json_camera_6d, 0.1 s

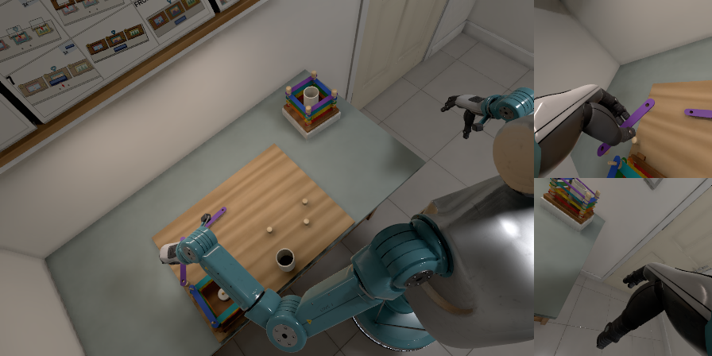R 617 -185 1017, 12 44 89, -31 -84 45, 96, tips 15 -12 123, 21 106 124, 4 106 125. L -255 241 940, 7 44 90, 100 -7 -4, 15, tips 15 -32 124, 21 -63 125, 4 -62 125. Base. Camera 1070, -12 -43 -89
{"right": {"position": [0.617, -0.185, 1.017], "rotation": [-0.943, 0.332, -0.037, -0.313, -0.836, 0.450], "gripper": 0.096, "thumb": [0.015, -0.012, 0.123], "index": [0.021, 0.106, 0.124], "middle": [0.004, 0.106, 0.125]}, "left": {"position": [-0.255, 0.241, 0.940], "rotation": [-0.048, -0.896, 0.441, 0.996, -0.074, -0.043], "gripper": 0.015, "thumb": [0.015, -0.032, 0.124], "index": [0.021, -0.063, 0.125], "middle": [0.004, -0.062, 0.125]}, "base": [0.000, 0.000, 0.000]}

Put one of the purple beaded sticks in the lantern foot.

{"right": {"position": [0.617, -0.185, 1.017], "rotation": [-0.942, 0.333, -0.037, -0.313, -0.837, 0.448], "gripper": 0.096, "thumb": [0.015, -0.012, 0.123], "index": [0.021, 0.106, 0.124], "middle": [0.004, 0.106, 0.125]}, "left": {"position": [-0.244, 0.244, 0.930], "rotation": [0.107, -0.901, 0.421, 0.992, 0.066, -0.112], "gripper": 0.001, "thumb": [0.015, -0.035, 0.124], "index": [0.021, -0.062, 0.125], "middle": [0.004, -0.060, 0.126]}, "base": [0.000, 0.000, 0.000]}
